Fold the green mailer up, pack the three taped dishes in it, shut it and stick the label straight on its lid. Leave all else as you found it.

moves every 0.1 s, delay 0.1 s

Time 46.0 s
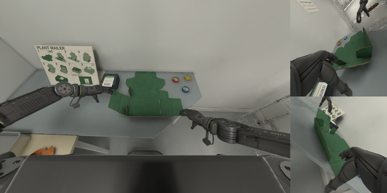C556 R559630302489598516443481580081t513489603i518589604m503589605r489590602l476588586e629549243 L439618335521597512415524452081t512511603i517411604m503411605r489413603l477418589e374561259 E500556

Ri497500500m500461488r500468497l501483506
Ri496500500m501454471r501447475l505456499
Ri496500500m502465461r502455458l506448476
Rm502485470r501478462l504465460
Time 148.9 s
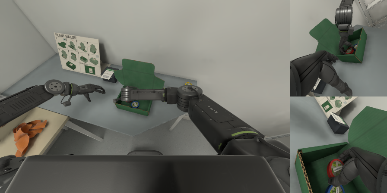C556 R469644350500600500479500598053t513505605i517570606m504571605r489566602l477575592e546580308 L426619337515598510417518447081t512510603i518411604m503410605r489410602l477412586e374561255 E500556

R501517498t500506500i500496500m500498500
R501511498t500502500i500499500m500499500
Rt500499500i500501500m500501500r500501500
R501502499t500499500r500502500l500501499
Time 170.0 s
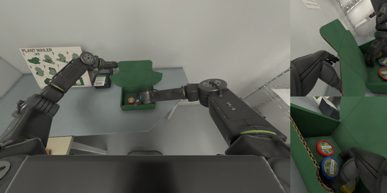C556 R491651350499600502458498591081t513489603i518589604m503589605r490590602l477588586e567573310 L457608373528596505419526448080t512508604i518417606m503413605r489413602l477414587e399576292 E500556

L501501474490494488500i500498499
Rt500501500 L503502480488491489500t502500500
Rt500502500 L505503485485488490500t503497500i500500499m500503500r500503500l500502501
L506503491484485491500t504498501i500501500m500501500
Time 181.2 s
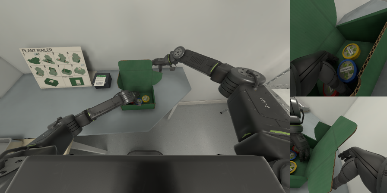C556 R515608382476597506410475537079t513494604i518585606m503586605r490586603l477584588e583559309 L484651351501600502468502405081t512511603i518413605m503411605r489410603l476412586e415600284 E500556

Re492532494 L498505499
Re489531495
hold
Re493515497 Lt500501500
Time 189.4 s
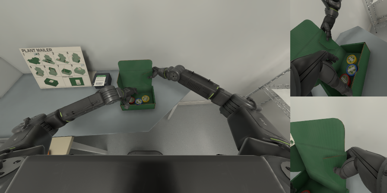C556 R506611372429570495486493599002t514533603i518548605m504547604r490546601l477547592e592580296 L478621334508599510443513419081t513511603i518412605m503411605r489410603l476412586e392585275 E500556

Rt499516493i499487495m500495498l500498500 L450485485497512497500
L442486491494510497500
L436486496492508498500
L433485498491506498500
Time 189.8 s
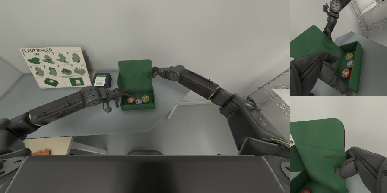C556 R506611372429570495486493599002t514533603i518547605m503547604r490546601l477545592e592580296 L465618329512599507433513427081t513511603i518412605m503411605r489410603l476412586e382574268 E500556

L432484500491506498500
L444485507493501495500t500490501i500505500m500506500r500506500l500504502
L466487518497494491500r500510500l500507504
L487489529499488487500i500503500m500506500r500505500
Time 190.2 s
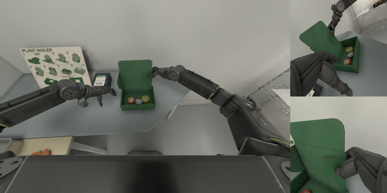C556 R506611372429570495486493599002t513533603i517547605m503546604r490546601l477544592e592580296 L443613330516599496429508430078t513506604i518416606m503414605r489414603l477414587e374559258 E500556

L500490536501484485500i500499499m500505500r500504500l500501501
R500501497502500500500 L506491538501482484500i500497498l500502501
R500502492507500501500 L507492539502481484500
R500502488512500502500 L508492539502480484500t500495501i500495499
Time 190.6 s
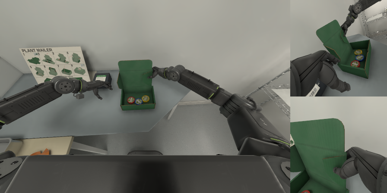C556 R506611372429571495487493599002t514533603i517547605m503546604r490546601l477544592e592580296 L443610339530596499442517421068t513501604i517421607m503419605r489419603l476418589e375561261 E500556

R501503485515499502500 L508492539502480484500t499500500i500494498
R501503484516499502500 L511493536502482485500t500501500i500498498
R501504484516499503500 L514495532502484486500i500500499e511515518
R500504486513499502500t498516494 L521498526502487489500i500499499
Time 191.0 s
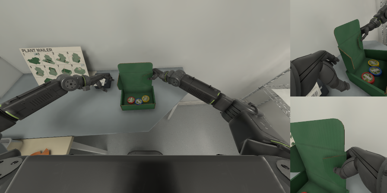C556 R506611369428569505487479597002t514533603i517548605m503546604r490545601l477544592e594584291 L445607352545589508463527411068t513500604i517418606m503420605r489420603l476419590e378566265 E500556

R500503490 L529502518501491493500i500497498
R500502494504500501500 L536505511501495496500
L540508506t500498500i500493498m500501500
R500503496503500501500 L535509501503499499500t500492501i500496499m500503500
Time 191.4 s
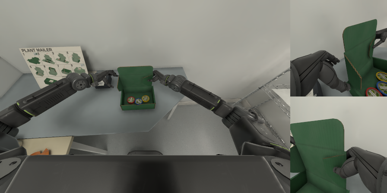C556 R506611366427567512486468594002t513533603i517548605m503546604r490545601l477544592e595588286 L453607359552584514476530408068t513501604i517421607m503420605r489420603l476419590e382571271 E500556

R500504492507500501500 L524508494507500498500t500487501i501500500m500504500
R500505488511499501500 L512506489511501497500t500502500i501499499m500499500
R500507486514499502500 L505506485514502497500t500507499i500501498m500498500
R500508485514499502500 L502507485515502496500t500510499
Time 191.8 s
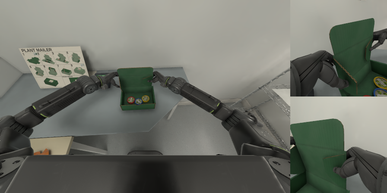C556 R506611364426565516487462592002t513533603i517548605m503547604r490545601l477544592e596591283 L462610359554582519477536410059t512493605i518421607m503423605r489420603l476419590e385578271 E500556

R500509485514499503500 L501509484516503496500t501505499i500500498
R500510485513499503500 L501510484517504495500t501501500
R500510485512499503500t498515493m501494497 L500511484517504495500
R501512485512499503500 L495509486515504495500t500499500
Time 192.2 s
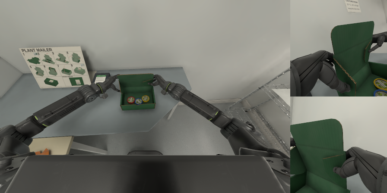C556 R507613360424560525487448584002t513533603i517548605m503547604r490545601l477544592e595597277 L463612355558575531477552418069t512502604i518421605m503421605r489420603l476419590e385583265 E500556

R501514484513498503500 L485505489512503496500
R501515484514498504500 L476500491509503497500
R501517484514497504500 L470497492507502498500
R501515487512497504500 L473497494503502500500t500504500i500495500m500495500r500496500l500496498
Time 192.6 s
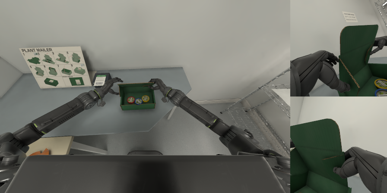C556 R507616356422553532488436576002t513533603i517547605m504547604r490546601l477544592e594602270 L459614351562567540476565427068t512501604i518421605m503421605r489420603l476419590e383583260 E500556

R500511491 L481498498498501503500t500509499i500493500m500490500r500492500l500493496
L488498502493501507500i500494500
L492498505488500512500i500495499r500494499l500495497
R500503499500500500500 L492498507485500515500
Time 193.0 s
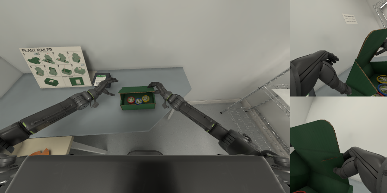C556 R507619353419547536488428568002t513532603i517546605m504547604r490546602l477544592e593604267 L452613351561570538473563427081t512509603i518413605m503411605r489412603l477416588e379573261 E500556

L492498507484500516500
L490498507484499516500
R500502500 L490499507484499516500
L489499507483499517500e508437536
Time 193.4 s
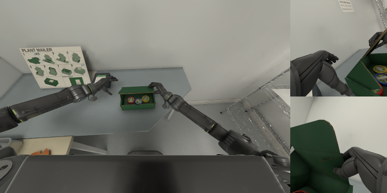C556 R507619353419547536488428568002t513532603i517546605m504547604r490546602l477544592e593604267 L450614353550582526465547419081t512510603i518411604m503411605r489410602l477414587e377561269 E500556

Re499499502 L489499507483500518500e516434539
L487499508482500519500e523434539
L486498509482499520500e526441535
L486498509482499520500e524461529
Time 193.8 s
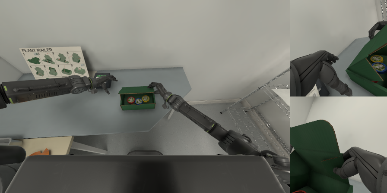C556 R507619353419547536488428568002t513532603i517546605m504546604r490546602l477544592e593604267 L446615355532594507458521412081t512510603i518411604m503411605r489410602l477414587e383538283 E500556

L488498509482499520500e519480522
L491499508482500519500e516494519
L492499507482500518500e515503519
L493500507482500517500e516507520
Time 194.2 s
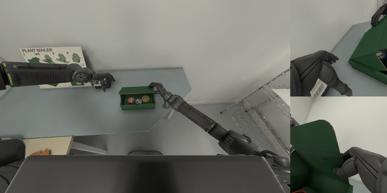C556 R507619353419547536488428568002t513532603i517546605m504546604r490546602l477544592e593604267 L442615357511599489457495410081t512510603i518411604m503411605r489410602l477414587e389533290 E500556

L494500507484500515500e515511519
L495500505487500512500e513511516
L497500503492500508500
hold
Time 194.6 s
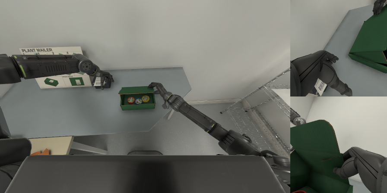C556 R507619353419547536488428568002t513532603i517546605m504546604r490546602l477544592e593604267 L439615358496596472459473413081t512510603i518411604m503411605r489410602l477413586e393536294 E500556

hold
hold
hold
hold
L518505510492502501500
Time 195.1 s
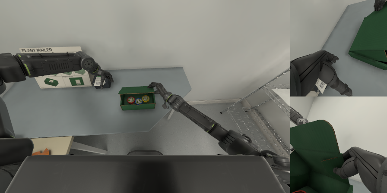C556 R507619353419547536488428568002t513532603i517546605m504546604r490546602l477544592e593604267 L439615359493595470460470413081t512510603i518411604m503411605r489410602l477413586e393536295 E500556

L535511520485503501500
L551515528479505501500
Rt500516494i499489496l500499500 L558517529478505501500
L559517521482505500500
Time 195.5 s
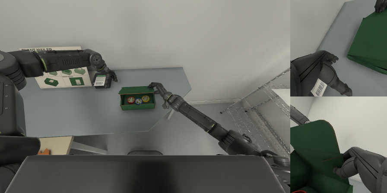C556 R507619353419547536488428568002t512532603i517546605m504546604r490546602l477544592e593604267 L448618365491589456458456421081t512510603i518411604m503411605r489410602l477413586e410542308 E500556

L557518511486504501500
L551518501491503501500e558521519
Rt500513495i500492496m500496498 L545518495494503502500
Rt500504499i500497499m500499500r500499500 L534517491495503503500
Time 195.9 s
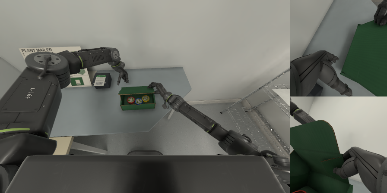C556 R507619353419547536488428568002t512532604i517546605m504546604r490546602l476544592e593604266 L466623368488581442455444431081t512510603i518411604m503411605r489410602l477413586e430550315 E500556

Rt500499500i500501500m500501500r500501500l500501500 L523515489495504503500
Rt500499500i500501500m500501500l500502500 L513510491496503503500
Rl500501500
R504500498r500501500l500501500
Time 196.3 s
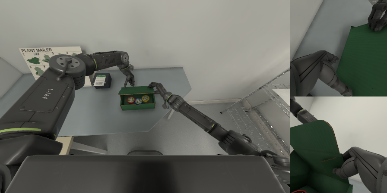C556 R507619353419547536488428568006t513529604i517548605m504548604r489548602l476545592e593604266 L473627365483577439455439435081t512510603i518411604m503411605r489410602l477413586e436552316 E500556

R509499497t500498500i500503500m500503500r500504500l500504500
R514498496t500491500i500511500m500510500r500511500l500512500
R518497495t500484499i500516499m500513500r500516499l500517500 L500500498501499499500
R522495494t500484498i500516498m499515499r500512500 L499501496506496496500
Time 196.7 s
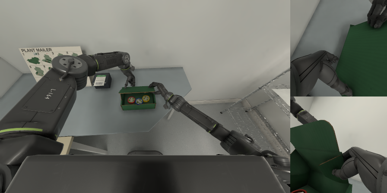C556 R509619352419547535488428568016t513525605i517554606m504553605r489553602l476550592e595603265 L473628365482577438455438436081t512510603i518411604m503411605r489410602l477413586e437553316 E500556

R525494493t500492499i501507499m499508500r500506500l500509500 L498504493512493493500
R527492491500500499500t500500501i501500501m499502501l501505500 L496506490517492490500t501498501
R528491490500499497500m500498501 L496507489520491488500t501497501
R527490487499497492500i500497501 L497507489522492487500
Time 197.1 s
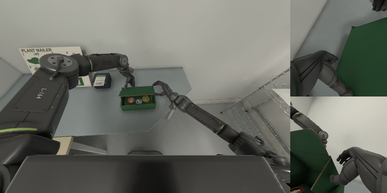C556 R517618350419547536488428569042t513512604i518566605m503566605r489565602l476565592e601599263 L473629364489583445456447428081t513513602i518411604m503411605r489410602l477413586e428550315 E500556

R523490484499495487500 L498508490522493486500t500495501
R519489481498494482500 L498509490523495486500e465498485
R516490480498494480500 L499509490522497487500t499495502e469506485
R512493485499495484500 L500506492516498490500t499495501e476509487
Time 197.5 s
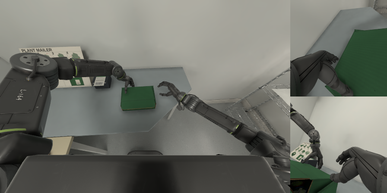C556 R525615346424557532477431569037t513515605i518564606m504564605r489565602l477566592e610589262 L472632362505594466457471415081t514512602i518411604m503411605r489410602l477413586e415547310 E500556

R507496491
hold
hold
Lt501496501
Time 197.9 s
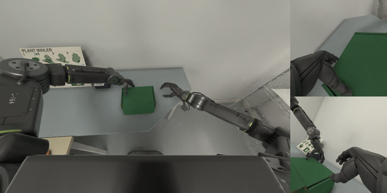C556 R528614342432567528465436568037t513515605i518564606m504564605r489565602l477566592e616580263 L473633361513597479456487411081t512510603i518411604m503411605r489410602l477413586e409549307 E500556

hold
hold
Rt511505500i500508500m500503501 Lt502497500
Rt532520495i502526497m500513502r500508501l499503499 Lt503497500
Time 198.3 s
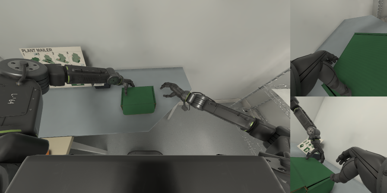C556 R528614342432567528465436568037t515515605i518565606m504565605r489565602l477566592e616580263 L473633361513597479456487411081t511510603i518411604m503411605r489410602l477413586e409549307 E500556

Rt543538483i503542488m500542496r498527499l497509498
Rt533552469i504545478m500556484r497543490l492525491 L500502500t503497501
R500500499t504555462i503529481m500547479r496545481l491531484 Lt503497501
Rt491538472i502515486r498526486l494523485 Lt503497501
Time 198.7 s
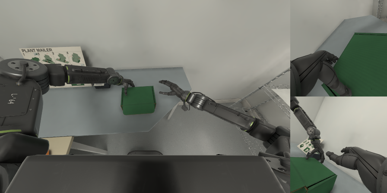C556 R528614342432567528465436568042t561558583i521611591m503614599r487599598l472583587e616580263 L473633361513597479456487411081t512510602i518411604m503411605r489410602l477413586e409549307 E500556

Rt489518487r499509493l497513489
Rt494503499i501500501m500496503l499505495 Lt504496501
Rt496494508i501493507m500465519r501480511l500496503
Rt491488513i502482515m501422507r504438509l504465515 Lt504497501
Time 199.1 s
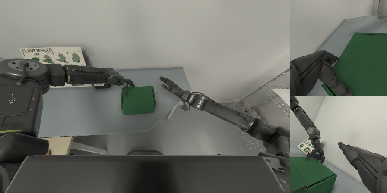C556 R528614342432567528465436568024t549585564i523619583m503624591r486615588l467602574e616580263 L473633361513597479456486411081t512510602i518411604m503411605r489410602l477413586e409549307 E500556

Rt484484513i502481514m501415468r506418477l512436498
Rt482488508i501485510m501445451r505440451l514439469 Lt504497501
Rt488492503m500483463r502476458l504465459
Rt493496501i499493503l504493474
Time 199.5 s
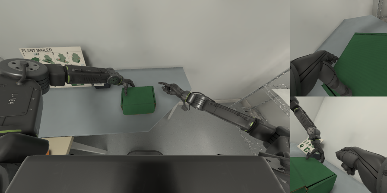C556 R528614342432567528465436568000t531569579i525598599m504534564r492531562l477532564e616580263 L473633361513597479456486411081t512510603i518411604m503411605r489410602l477413586e409549307 E500556

Rt498498500m500500494r500500495l503501491 Lt504497501
Rt499498500r500501495l501501497
R497500498499500499500
R486503494497499493500 Lt504497501
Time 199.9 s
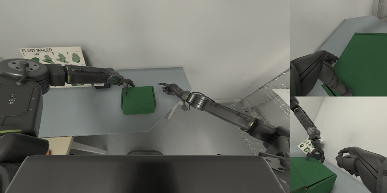C556 R528614342432567528465436568000t527566579i524593601m504534555r492531550l481531546e616580263 L473633361513597479456487411081t513510603i518411604m503411605r489410602l477413586e409549307 E500556

R473506489494498487500m500500499 Lt504496501
R464508486492497482500
R459509484491496479500e487489539
R458510483491496478500e482490543
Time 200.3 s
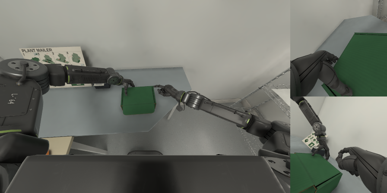C556 R519617339443579521453448571000t527565579i524593601m504533554r491532549l481532546e614579271 L473633361513597479456487411081t513510603i518411604m503411605r489410602l477413586e409549307 E500556

R458510482491496477500e476493545
R459509480491496477500
R459508477491496477500
R460507473491496477500
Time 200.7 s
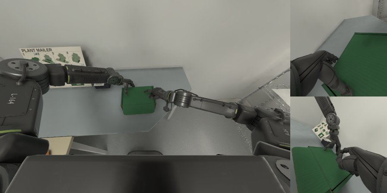C556 R508620333460591511442466573000t527565579i524593602m504533554r492532549l481532546e608578281 L473633361513597479456486411081t514510603i518411604m503411605r489410602l477413586e409549307 E500556

R462505470491496477500 Lt502497501
R463503465491496477500
R465502462491496477500
R466501459491496477500e443495538
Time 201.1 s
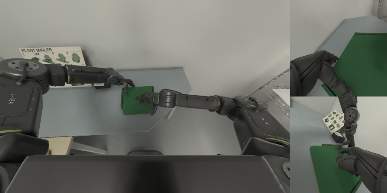C556 R495622322487599499432492573000t527565579i524593602m504533554r492532549l481532546e592579296 L473633361513597479456486411081t514510603i518411604m503411605r489410602l477413586e409549307 E500556

R469502459491497478500e441486538
R476511465494498483500e450481532
R484522473496498488500e463481523 Lt501497500
R493527483e477486514
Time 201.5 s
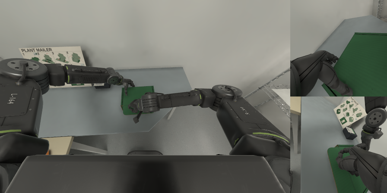C556 R487624311506599491430510571000t527565579i524593602m504533554r492532549l481532546e579576305 L473633361513597479456487411081t514510603i518411604m503411605r489410602l477413586e409549307 E500556

R498526491e487494506
R500525496499500499500e494502501
R501524498 Lt500497501
R501527500i501499501 L500501500500500500500
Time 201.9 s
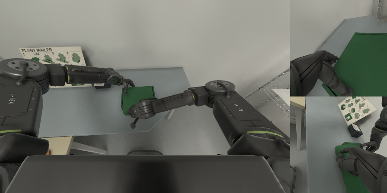C556 R486632309509599490430514570000t527565579i523594601m504533554r492532549l481532546e573573308 L473633361513597479456486411081t514510602i518411604m503411605r489410602l477413586e409549307 E500556

R501530502 L500501500499500501500
R500530502 L500501500498500501500
R500528502500500499500 L500500501497500502500
R501527501502500499500i500496501 Lt500497500
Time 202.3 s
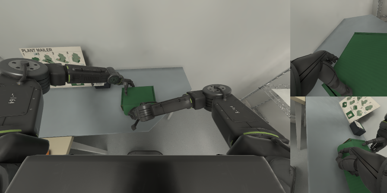C556 R486642309509599490430514570000t527565579i526593602m504533554r492532549l481532546e572578306 L473633361512596476456484412081t514509603i518411604m503411605r489410602l477413586e410549308 E500556

R501524501504500500500i499497501 L501499501497501502500t499497500
R500511505505500500500 L501497501495501503500
R500497510506500501500i498502499 L501495502492501505500t499500500
R500485513507500501500e500491505 L501494502488502506500t500503500
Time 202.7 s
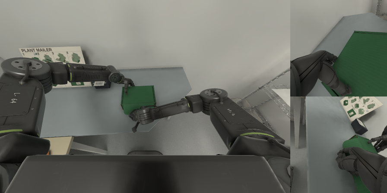C556 R486647310509599495430511571000t527565579i526589603m504533554r492532549l481532546e571581304 L473633362509595471456478413081t513507603i517409603m503411605r489410602l477413586e412549308 E500556

R500477515508500501500e501486507 L502494503485503508500t500504500i501503501
R501473519509497500500i497504499 L502493503484504508500i501505502
R501471521510494500500i497505498e506484506 L503493502484505508500i501507503
R502475520509491499500i497506498e507485505 L503494501486505507500
